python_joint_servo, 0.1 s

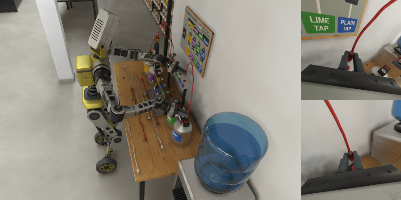R joints 64 81 -75 106 7 -47 88, 559 -494 293, 88 -38 -29, -40 -92 0, 16. L joints 75 -6 -60 64 25 -44 35, 647 -176 392, 78 -56 -29, -58 -81 0, 16. Torso joints 435. Base. Camera 65 -1419 1321, 19 72 -67, 97 -22 4
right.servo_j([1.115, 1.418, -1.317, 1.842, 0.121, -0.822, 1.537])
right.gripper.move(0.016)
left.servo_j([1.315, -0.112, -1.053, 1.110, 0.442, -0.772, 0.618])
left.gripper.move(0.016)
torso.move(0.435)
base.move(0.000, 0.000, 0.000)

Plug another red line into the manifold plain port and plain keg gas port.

right.servo_j([1.115, 1.418, -1.317, 1.841, 0.121, -0.820, 1.536])
right.gripper.move(0.000)
left.servo_j([1.315, -0.112, -1.053, 1.110, 0.443, -0.772, 0.617])
left.gripper.move(0.000)
